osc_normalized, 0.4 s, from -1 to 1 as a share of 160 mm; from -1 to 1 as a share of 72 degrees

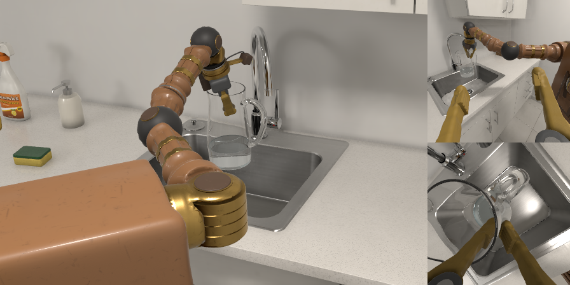R 635 -450 374, 22 -27 -94, -96 13 -26, 3. L 439 103 512, -5 -99 -10, -97 3 25, 100. Camera -903 0 1034, 88 -23 -43, -29 -95 -8

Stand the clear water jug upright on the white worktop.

[-0.485, -0.238, 0.025, -0.007, -0.001, -0.052, 1.00, 0.000, 0.000, 0.000, 0.000, 0.000, 0.000, -1.00]
